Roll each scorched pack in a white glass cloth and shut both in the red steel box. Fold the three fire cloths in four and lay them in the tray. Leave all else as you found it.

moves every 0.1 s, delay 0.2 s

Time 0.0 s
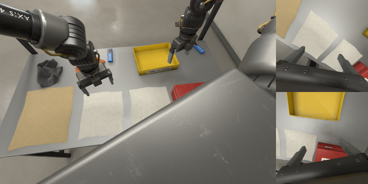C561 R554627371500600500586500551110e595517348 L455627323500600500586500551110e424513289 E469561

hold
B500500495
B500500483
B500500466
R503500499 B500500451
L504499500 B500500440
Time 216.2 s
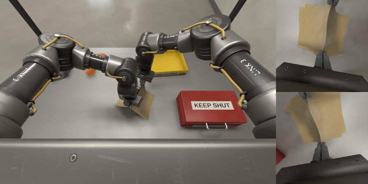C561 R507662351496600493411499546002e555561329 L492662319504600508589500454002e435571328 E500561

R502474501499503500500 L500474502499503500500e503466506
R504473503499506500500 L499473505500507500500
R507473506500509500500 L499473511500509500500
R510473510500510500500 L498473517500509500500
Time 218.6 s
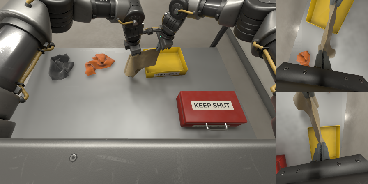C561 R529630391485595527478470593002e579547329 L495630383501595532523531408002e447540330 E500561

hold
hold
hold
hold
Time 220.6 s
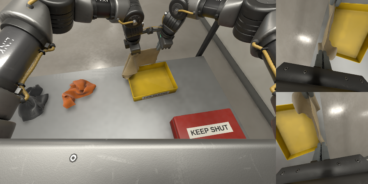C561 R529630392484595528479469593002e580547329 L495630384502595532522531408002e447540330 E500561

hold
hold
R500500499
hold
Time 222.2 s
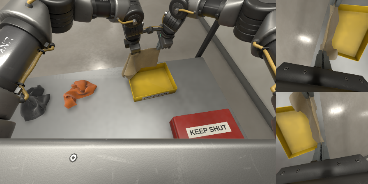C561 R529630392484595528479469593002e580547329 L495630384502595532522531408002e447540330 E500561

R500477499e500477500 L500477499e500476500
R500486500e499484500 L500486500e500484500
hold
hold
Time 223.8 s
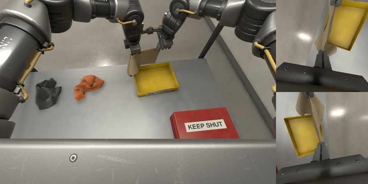C562 R529631389484595527479470593002e581547324 L495631381502595532522531407002e446539325 E500561

B449499523
B459499517
R503508511 L502508511 B471500513
B486500507
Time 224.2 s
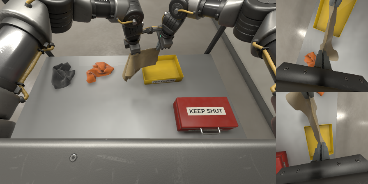C560 R529629393485594529479468592002e580548333 L495629385502594534522532408002e447540334 E500561

hold
hold
hold
hold
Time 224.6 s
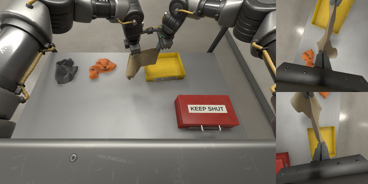C561 R529630392484595528479469593002e580547329 L495630384502595532522531408002e447540330 E500561

hold
hold
hold
hold
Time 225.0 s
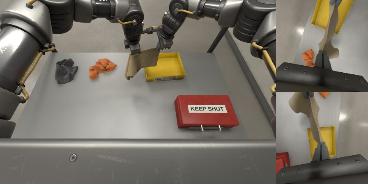C561 R529630392484595528479469593002e580547329 L495630384502595533522531408002e447540330 E500561

hold
hold
hold
hold
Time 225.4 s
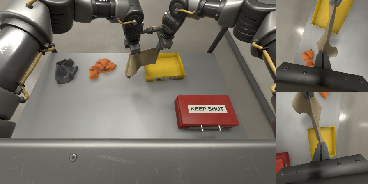C561 R529630392484595528479469593002e580547329 L495630384502595532522531408002e447540330 E500561

hold
hold
hold
hold
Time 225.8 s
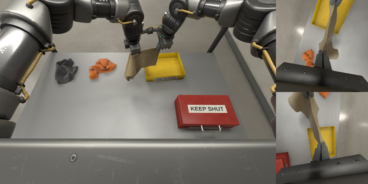C561 R529630392484595528479469593002e580547329 L495630384502595532522531408002e447540330 E500561

hold
hold
hold
hold
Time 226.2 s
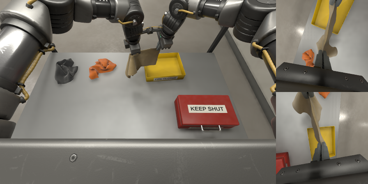C561 R529630392484595528479469593002e580547329 L495630384502595532522531408002e447540330 E500561

hold
hold
hold
hold
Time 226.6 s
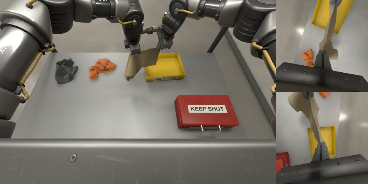C561 R529630392484595528479469593002e580547329 L495630384502595532522531408002e447540330 E500561

hold
hold
hold
hold
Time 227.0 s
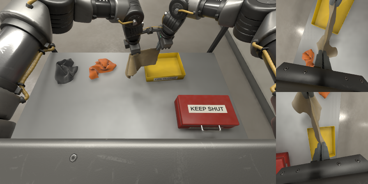C561 R529630392484595528479469593002e580547329 L495630384502595532522531408002e447540330 E500561

hold
hold
hold
hold
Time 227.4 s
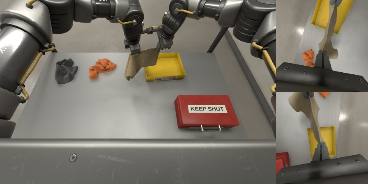C561 R529630392484595528479469593002e580547329 L495630384502595532522531408002e447540330 E500561

hold
hold
hold
hold
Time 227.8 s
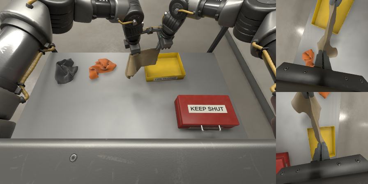C561 R529630392484595528479469593002e580547329 L495630384502595532522531408002e447540330 E500561

hold
hold
R496501496499501500500 L496501497499501500500
R492503490498502500500 L491503493498502500500
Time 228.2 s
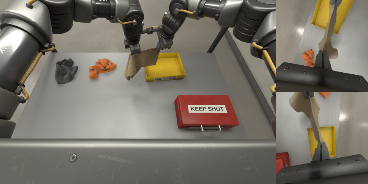C561 R529630392484595528479469593002e580547329 L495630384502595532522531408002e447540330 E500561

R484507481497503499500 L483507487496503499500
R478511474495504499500 L476511482495504499500
R474514471494505499500 L473514478494506499500
R475516470493506499500 L474515478493506499500
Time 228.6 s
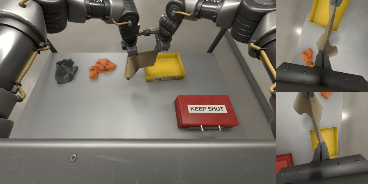C561 R524633386486596525482473595002e577549330 L489633380503596528518527406002e439540331 E500561

R479517472493506499500 L478517478493506499500
R482518473493506499500 L482518480493506499500
R487519475494506499500 L486519481493506499500
R489520477495505499500 L489519483494505499500
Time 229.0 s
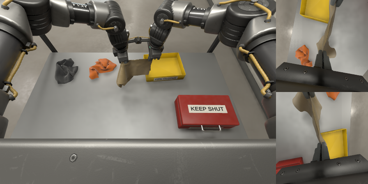C561 R517638376489598518489481597002e573552330 L481638372506598521512520403002e431542331 E500561

R492522480495504499500 L491522484495504500500e493510500
R492524482496503500500 L492525486497503500500
R494526484497503500500 L494526487498503500500
R495527484498502500500 L495527488498503500500
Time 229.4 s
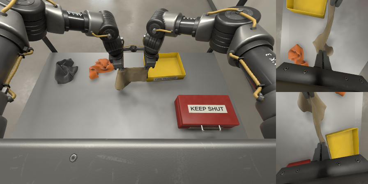C561 R512648367491599511495488599002e567559330 L476648365508599512505512401002e425547331 E500561

R496528484498502500500e496516497 L496527487497503500500
R497527485498502500500 L496527488497502500500
R498525484498502500500 L498525487498502500500
R499522483498502500500 L499523485
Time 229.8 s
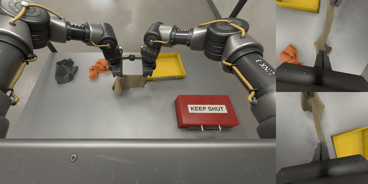C561 R510657361491599509498491600002e566565329 L474657361508599509502509400002e423553330 E500561

R500520482 L500520483499501500500
R501518483 L500518482
R500518482 L500517481
R500517481 L500516481
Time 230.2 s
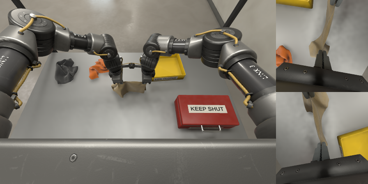C561 R509667354491599507500493600002e566573327 L474667354508599507500507400002e423561329 E500561

R500515480501500500500 L500515480501500499500e496509498
R500514480 L500515480502500499500
R500514479502500500500 L500514479502500500500
R500513479502500500500 L501513479502500500500
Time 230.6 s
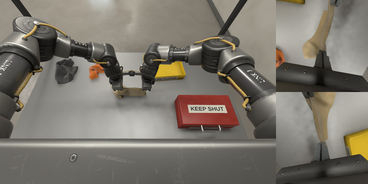C561 R509673346491599508500492600002e568578325 L474673346509599508500508400002e421565329 E500561

R500514479502500500500 L500514479502500500500
R500515480502500500500 L500515480502500500500
R500517480502500500500 L500517480502500500500
R500517480502500500500e502512495 L500517480502501500500
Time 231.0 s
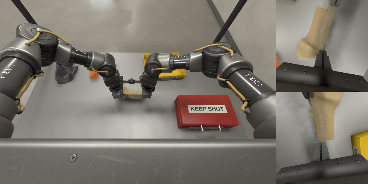C561 R509679338492599511500489599002e569583324 L474679338509599511500511401002e420571327 E500561

R500518480502500500500e501511495 L500518480503500500500
R500518481503500500500 L500518481503500500500
R500518482 L500518481502500500500e496524491
R500517482503500500500 L500517482502500500500e495524490
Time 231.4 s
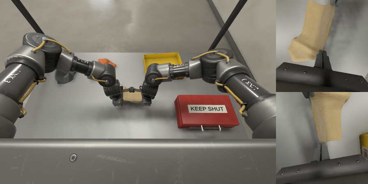C561 R509685332491599513500487599002e570587322 L474685331509599514500514401002e420575326 E500561

R500514484 L500515483502500500500
R500513484502500500500 L500513485503500500500
R500511486502500501500 L500511486
R500510486502500501500 L501510487502500500500
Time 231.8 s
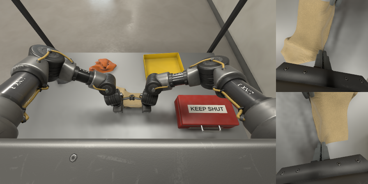C561 R509692324492598517500483599002e570594319 L474692324509598517500517402002e419585322 E500561

R500508488502501500500 L500508488502500500500
R501508489502501500500 L500507489502500500500e497512494
R500505492502500500500 L500505492e495512493
R500503495 L500503495501500500500e494510494
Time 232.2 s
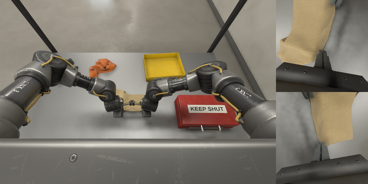C561 R509696319491598520501480598002e570598316 L474696319509598520500520402002e418590320 E500561

Le496506496
hold
L500500500
hold
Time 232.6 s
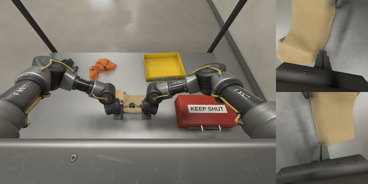C561 R509697318491597521500479598002e570598316 L474696318509597521500521402002e417592318 E500561

hold
hold
R500500500500500500528 L500500500500500500528
hold
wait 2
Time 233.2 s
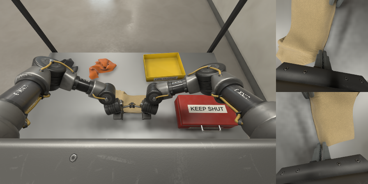C561 R509697318491597521500479598020e570598316 L474697318509597521500521402007e417592318 E500561

hold
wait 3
R500496499 L500496499
R500491499 L500491499
R500484499 L500482499
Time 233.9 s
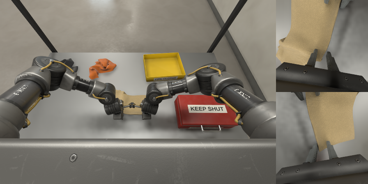C561 R509697318491597521500479598030e570598316 L474697318509597521500521402030e417592318 E500561

R501479498 L500476498
R500476499 L500475498
R500476499 L500478499
R502478500498500500500e501484509 L501482501498500500500
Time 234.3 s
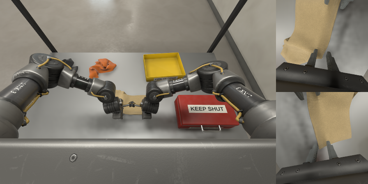C561 R510690317491597521500479598030e571595318 L474689317509597521500521402030e416588320 E500561

R504480502496500500500 L502486502496500500500
R509482506495500501500 L504489506495500501500e506486507
R515483510494500502500 L506491509494500501503e508486507
R522484514494500502500 L509491514494500501500
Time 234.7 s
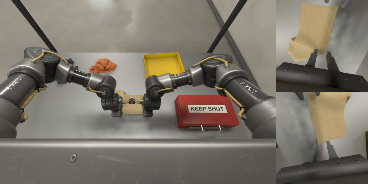C561 R510681318491598518500482598030e573589321 L474682318509598518500518402030e416583323 E500561

R527485517494500501500 L512492517494500501504
R531485522494500501500 L514493522494500500500
R535487525494499501500 L514494525494500500500
R539488528494500502500 L515495527494500500500
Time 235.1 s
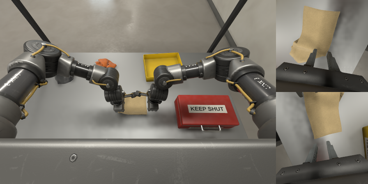C561 R519675323489599510500490599030e585582322 L478679324508599510500510401034e420579325 E500561

R539491527494500502500 L516497527494500501500
R532493522496500501500 L513498522
R521496515497500501500 L509499515497500500500
R510498507 L503500507
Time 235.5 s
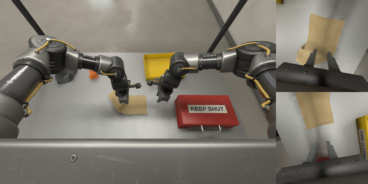C561 R534671334486599502500498600030e598576320 L484678334507600502500502400034e428577326 E500561

hold
hold
hold
hold
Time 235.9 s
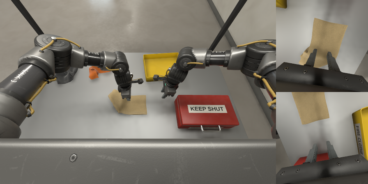C561 R538670337486599500500500600030e600575319 L485678337507600500500500400034e429577327 E500561

L501499500
R500499500e499498503 Le501498502
Re500500503 Le500500503
Re501503503 Le498503503
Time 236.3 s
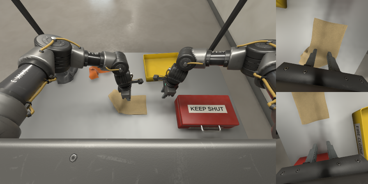C561 R538670337486599500500500600030e600575319 L485677337507600500500500400034e429576327 E500561

Re502506502 Le497505503
Re502507502 Le496506503
Re502508502 Le496507503
Re502507502 Le497507503
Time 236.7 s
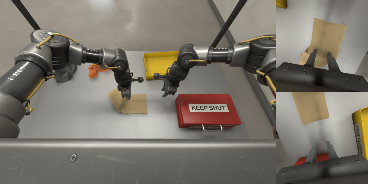C561 R538664337486599500501500600030e601571320 L486672337507600500500500400034e428572328 E500561

Re502507502 Le497506503
Re501506502 Le498506503
R500500500e501506502 L500500500e498505502
R500501500e500505501 L500500500e500504502
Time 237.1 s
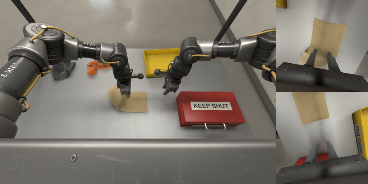C561 R538657337486599500501500600030e602566321 L485664337507600500500500400034e427567329 E500561

Re499503501
hold
hold
hold
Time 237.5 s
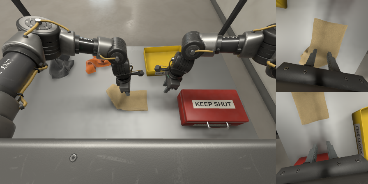C561 R538652337486599500501500600030e602563321 L485660337507600500500500400034e426564329 E500561

R501500500500498499500 L501501500500502500500
R503499501500495499500 L503501501500505501500
R505498502501492499500 L506501503501510501500
R507498503501489498500 L508500504501514501500
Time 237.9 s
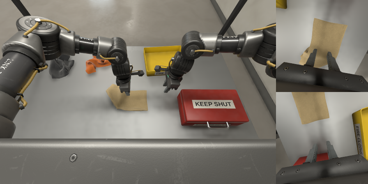C561 R538652337487599500498500600030e602563322 L486660337507600500497500400034e427564330 E500561

R508497504501486498500 L509500505501516501500
R508497504501485498500 L510501505501517501500
R509497504501485498500 L509502505501518501500
R509497504501486497497 L509502504500518501500
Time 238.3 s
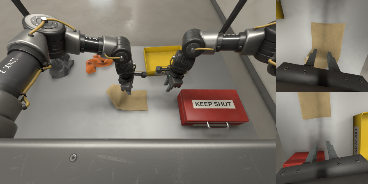C561 R541651338489599499483499599030e602561322 L489660339506600500480501402034e431563330 E500561

R508497504501486497497 L509501504500518501500
R507497504501485498497 L509502504501517501500
R507498505501485498500 L508502504501517501500
R507498505501486498500 L509503504501517501500
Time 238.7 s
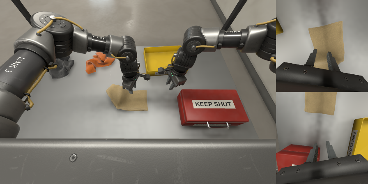C561 R544650340492600498461498592027e602558322 L493661341504600499454501411034e438562330 E500561

R507498504501486497500 L509503505501518501500
R507498504501485497500 L508503505501518501500
R506498504501485498500 L508502504501517501500
R506498504501485498500 L508503504501517501500e518495499
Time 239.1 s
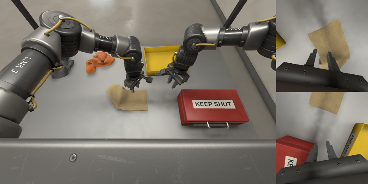C561 R547649342496600499444499583027e601556323 L496662342502600499434501425034e444561330 E500561

R506499504501486498500 L508503503501517501500
R506499505501486498500 L507503504501517501500
R505500505501485498500 L507504503500517501500
R504500505501484499500 L507504504500516501500
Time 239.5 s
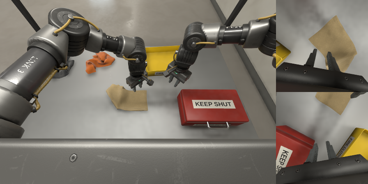C561 R550649344499600499428500570027e601554323 L499663344501600500418501442034e450559329 E500561

R504500504501483500500e501493500 L507505503500514500500
R504499504500483500500 L508506503500513500500
R504499504500483501500 L507507503500513500500
R503500504500483501500 L507507503500514500500
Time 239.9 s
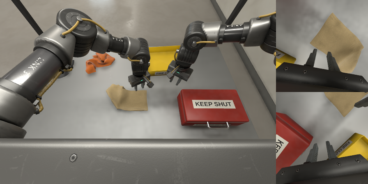C561 R551649345500600500415500552027e601552323 L502665345500600500408500460034e455560328 E500561

R504500505501483501500 L507508503501513500500e507510496
R503500505501482501500 L507509502501513500500e507512496
R503500504500482501500 L506510502500513500500e508514496
R502500503500483500500 L506510503500513500500e507512495
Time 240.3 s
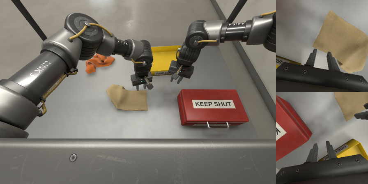C561 R553649347498600500406498533027e601551323 L505668346500600500403500475034e458562327 E500561

R502500504500483500500 L506510503500512500500e507514495
R502499504501484501500 L506510502500512500500e506514494
R502500503500488501500 L504508501500509500500
R501499502500492501500 L503505501500506500500
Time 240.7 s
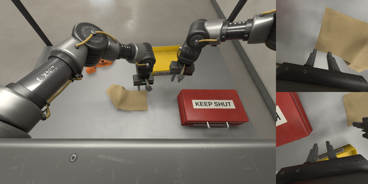C561 R554649349497600500400497507027e602550323 L507673347500600500400500495034e462568325 E500561

R500500501
hold
hold
hold
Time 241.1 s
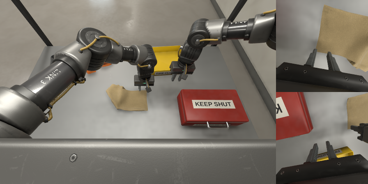C561 R554649349496600500400496500027e602549323 L508674348500600500400500500034e464570324 E500561

hold
L500503500
L500506500
L500511501
L500513501
L500514500e501516494
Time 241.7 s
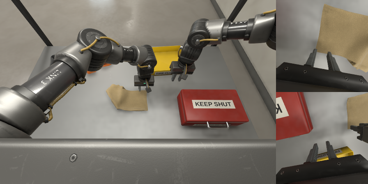C561 R554649349496600500400496500027e602550323 L508675348500600500400500500034e464571323 E500561

L500512500
L500510500
L500507500
L500505500
